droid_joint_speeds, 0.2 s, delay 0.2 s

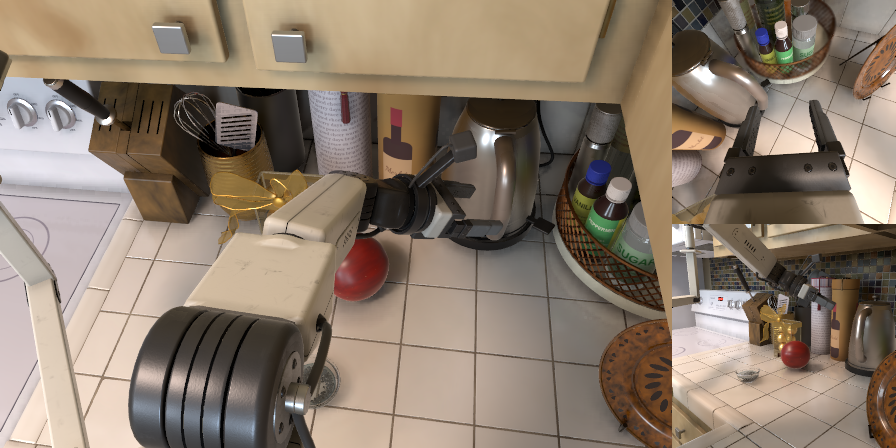R joints -42 19 106 98 -49 114, 587 244 1183, 85 -24 -47, -26 -96 1, 56. Camera 195 -68 1740, 33 55 -77, 81 -58 -7

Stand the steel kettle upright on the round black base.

done
